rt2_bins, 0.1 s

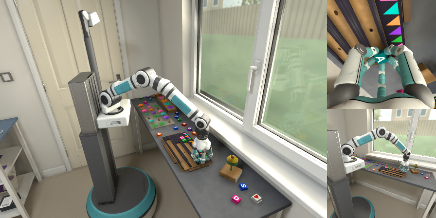R 597 -384 35, 0 0 -100, 53 -85 0, 32, tips 0 -24 147, 22 -7 147, 14 19 147, -13 20 147, -23 -7 146. Base. Camera 322 -1225 776, 7 90 -42, 99 -11 -6

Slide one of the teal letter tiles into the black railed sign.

0 128 128 128 128 128 128 201 128 127 128 129 128 128 128 128 128 128 128 128 127 127 128 128 128 128
